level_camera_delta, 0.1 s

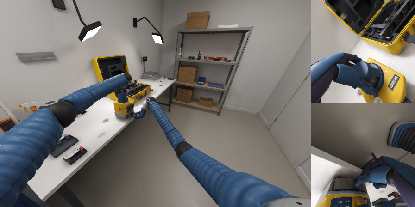R -204 591 832, -89 33 31, 13 84 -52, 3, tips 16 28 144, 15 56 142, 6 36 79, -9 33 64. L -295 436 865, 0 100 1, 79 1 -62, 83, tips 15 1 146, 23 -97 143, 6 -97 143, -11 -90 137. Camera 625, 1 49 87, 100 -1 0

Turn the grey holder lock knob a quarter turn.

R503499499499501501501t498498500i499500501m500499502r500498506 L502501499499501499485t500478502i498525498m500516499r500501500
